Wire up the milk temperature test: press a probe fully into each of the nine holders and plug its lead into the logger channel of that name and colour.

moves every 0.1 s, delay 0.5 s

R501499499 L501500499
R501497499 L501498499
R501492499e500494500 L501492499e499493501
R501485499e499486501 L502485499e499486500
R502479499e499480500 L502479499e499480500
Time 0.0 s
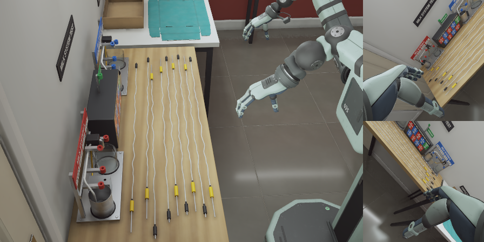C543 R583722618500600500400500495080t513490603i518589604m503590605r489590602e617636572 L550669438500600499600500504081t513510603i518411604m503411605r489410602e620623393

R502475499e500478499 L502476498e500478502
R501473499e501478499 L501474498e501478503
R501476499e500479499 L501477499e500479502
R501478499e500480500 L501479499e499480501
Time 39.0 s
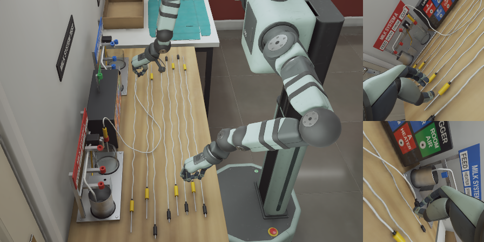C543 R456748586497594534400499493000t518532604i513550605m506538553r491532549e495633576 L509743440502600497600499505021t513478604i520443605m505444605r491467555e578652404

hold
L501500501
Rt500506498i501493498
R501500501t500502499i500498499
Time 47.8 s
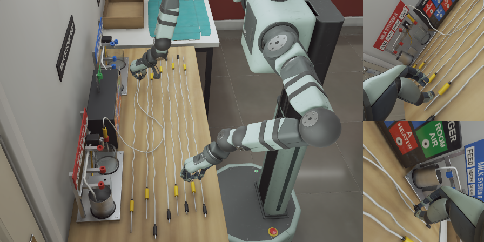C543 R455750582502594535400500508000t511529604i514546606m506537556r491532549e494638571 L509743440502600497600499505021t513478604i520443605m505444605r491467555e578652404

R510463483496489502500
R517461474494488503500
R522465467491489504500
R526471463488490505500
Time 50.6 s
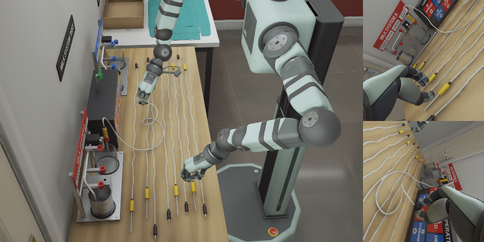C543 R464737524467594499477491403000t511529604i514546606m506537556r491532549e498628565 L509743440502600497600499505021t513478604i520443605m505444605r491467555e578652404

R498505498501497500500
R500502500501499500500
hold
hold
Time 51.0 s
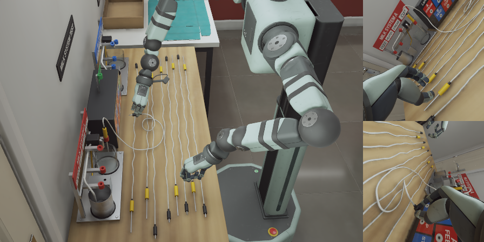C543 R457747519466594498500498400000t511529604i514546606m506537556r491532549e495640565 L509743440502600497600498505021t513478604i520443605m505444605r491467555e578652404

hold
R495500500500504500500
R489502499500508500500
R487503499500509500500
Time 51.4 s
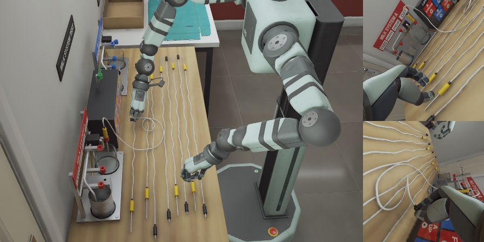C543 R456751517466594498507500400000t511529604i514546606m506537556r491532549e495645564 L509743440502600497600499505021t513478604i520443605m505444605r491467555e578652404

R489502500500508500500
R491500500
R492499500
R495499501500500500500
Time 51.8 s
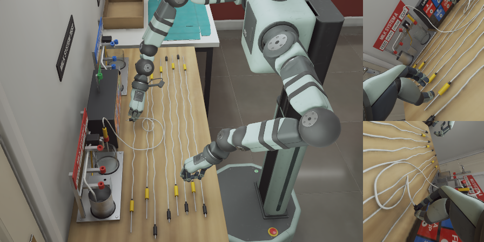C543 R454751517466594500503501400000t511529604i514546606m506537556r491532549e495645564 L509743440502600497600499505021t513478604i520443605m505444605r491467555e578652404

R497499501
hold
R499500501
hold
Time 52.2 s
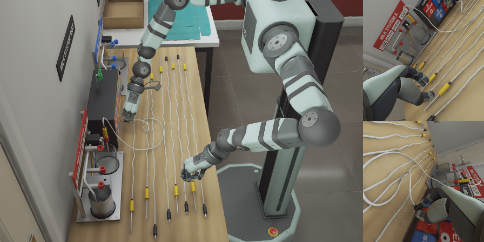C543 R449752517466594503494501400000t511529604i514546606m506537556r491532549e495647564 L509743440502600497600499505021t513478604i520443605m505444605r491467555e578652404

hold
R498498502
R496498503
R494498503
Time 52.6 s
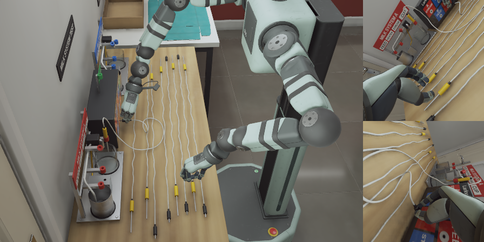C543 R448752517467594503494501400000t511528604i514546606m506537556r491532549e495648564 L509743440501600497600499505021t513478604i520443605m505444605r491467555e578652404

R494498503
R494498502
hold
R495500501
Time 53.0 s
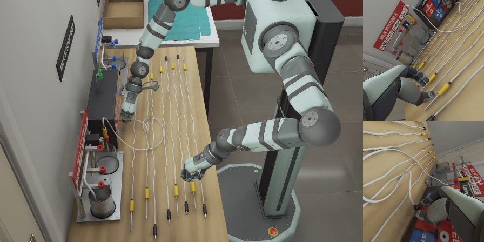C543 R448752517467594503494501400000t512528604i514546606m506537556r491532549e495649564 L509743440502600497600499505021t513478604i520443605m505444605r491467555e578652404

R497500501
hold
hold
R499499502t501511497i501489496
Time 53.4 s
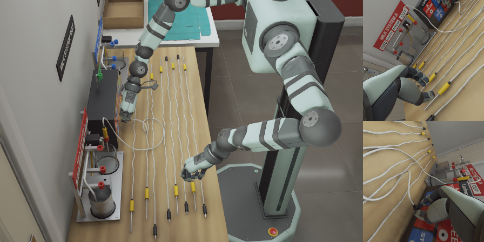C543 R446752517467594503494501400000t512528604i514545605m506537556r491532549e495649564 L510743440501600497600499505021t513478604i520443605m505444605r491467555e578652404

R501499502t500501500i500499500
R502499502t500499500i500501500
R503500502
R506501503500495500500t500499499i500500499
R509501503499490500500t501499500i500500499
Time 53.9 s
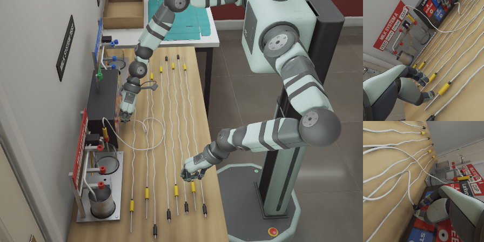C543 R446752517467594503494501400000t512528604i514545605m506537556r491532549e495650564 L509743440501600497600499505021t513478604i520443605m505444605r491467555e578652404

R509501503499491501500t501497500i500502500
R507501503500494501500i500502500
R504500502500497500500t500499500
Rt500501500
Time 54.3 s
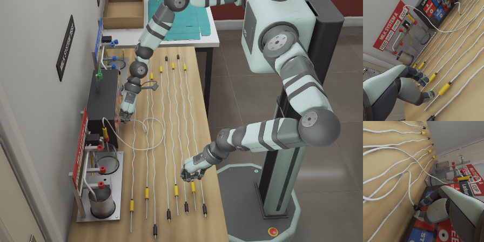C543 R447752517466594503494501400003t512526605i514548606m506537556r491532549e495649564 L509743440502600497600499505021t513478604i520443605m505444605r491467555e578652404

Rt500502500i500502500m500500502r500501502
Rt500502500i499502500r500501504
Rt500503500i499498500m500500507r500502506
Rt500505500i500495500
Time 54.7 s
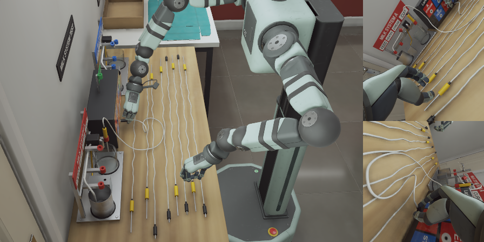C543 R449753518466594499505500400006t512524605i514550606m506537556r491532549e495650565 L509743440502600497600499505021t513478604i520443605m505444605r491467555e578652404

Rt500506500
Rt500505500i501494500
Rt500505500i500498500
Rt500504498i501494498m500500499
